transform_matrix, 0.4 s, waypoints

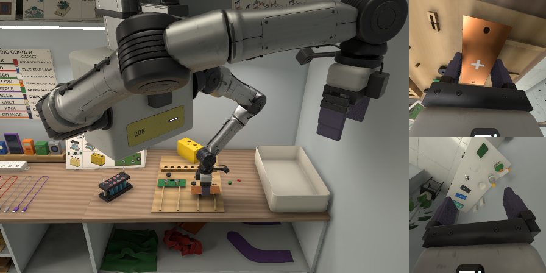R 579 31 723, 0 0 -100, 0 100 0, 94. L -57 368 44, 0 0 -100, 72 -69 -1, 59. Base. Camera 735 -486 944, -60 64 -47, 72 69 2
right matrix: -1.000 0.000 0.000 0.579 0.000 1.000 0.001 0.031 0.000 0.001 -1.000 0.723; gripper: 0.094
left matrix: 0.691 0.723 -0.005 -0.057 0.723 -0.691 0.004 0.368 -0.001 -0.006 -1.000 0.044; gripper: 0.059
base: 0.000 0.000 0.000

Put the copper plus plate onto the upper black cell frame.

left matrix: 0.483 0.876 0.000 -0.152 0.876 -0.483 -0.003 0.283 -0.003 0.001 -1.000 0.105; gripper: 0.049
